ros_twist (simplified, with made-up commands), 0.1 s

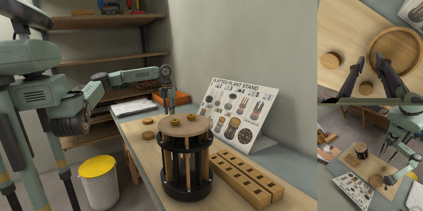R 702 246 899, 1 0 -100, 58 -82 1, 30. Base. Camera 394 -708 1272, 24 92 -31, 96 -28 -9

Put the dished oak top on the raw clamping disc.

twist: {linear: {x: -0.033, y: 0.016, z: -0.081}, angular: {x: 0.00, y: 0.00, z: 0.00}}
gripper: {position: 0.030}
cmd_vel: {linear: {x: 0.000, y: 0.000}, angular: {z: 0.00}}
